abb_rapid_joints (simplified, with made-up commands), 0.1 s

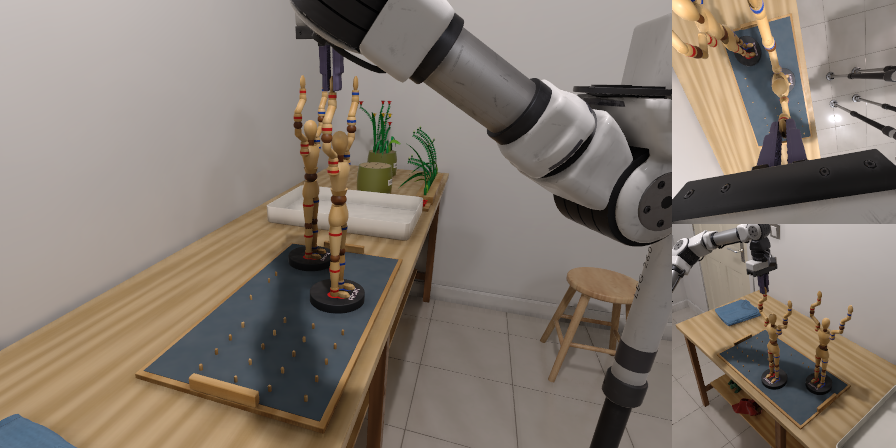R joints -30 120 68 90 56 104 17, 655 -203 473, -1 -8 -100, -100 -1 1, 9. Torso joints 673. Base. Camera 395 523 486, 30 -89 -34, -94 -33 1
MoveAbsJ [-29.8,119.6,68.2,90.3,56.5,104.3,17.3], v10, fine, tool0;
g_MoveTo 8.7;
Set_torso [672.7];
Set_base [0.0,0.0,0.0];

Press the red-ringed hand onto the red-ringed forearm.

MoveAbsJ [-29.8,119.7,68.2,90.3,56.5,104.2,17.3], v10, fine, tool0;
g_MoveTo 19.7;
